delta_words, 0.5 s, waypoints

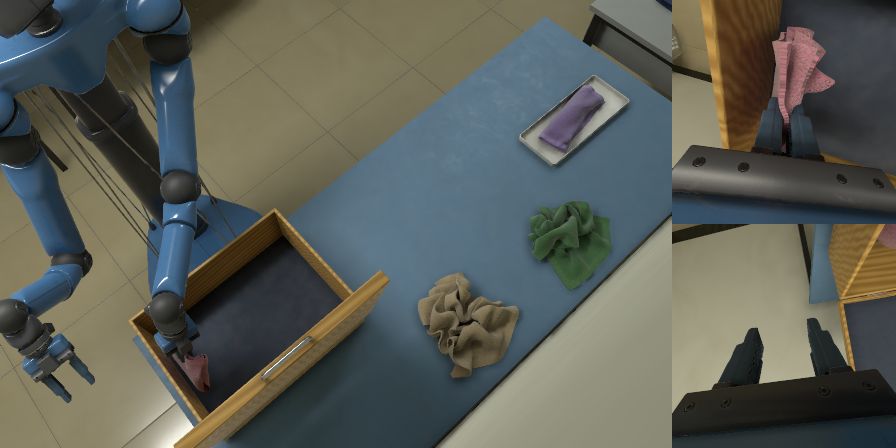R -679 1290 226, 46 70 -55, 77 1 64, 51. L -495 1453 336, -8 97 -25, 75 22 63, 12. Base. Camera 2425, -6 90 43, 100 7 0

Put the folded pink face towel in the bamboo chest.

R right 0 L right 25 down 67 away 20 tipnear 9 tipleft 10 close 5 B500500500
